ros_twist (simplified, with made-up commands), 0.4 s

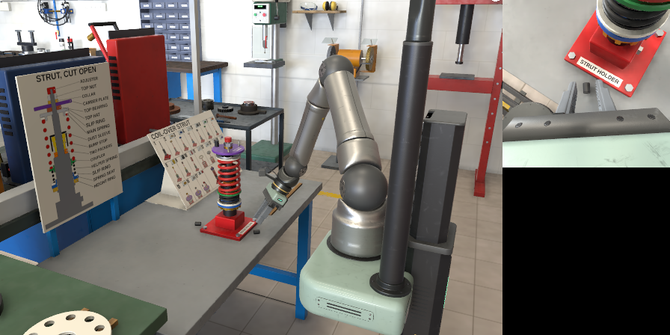R 439 -231 781, 46 34 -82, 59 -81 0, 30. Base. Camera -179 1057 1483, 42 -84 -34, -89 -45 -1

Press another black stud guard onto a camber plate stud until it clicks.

twist: {linear: {x: -0.004, y: 0.003, z: -0.063}, angular: {x: 0.00, y: 0.00, z: -0.02}}
gripper: {position: 0.030}
cmd_vel: {linear: {x: 0.000, y: 0.000}, angular: {z: 0.000}}
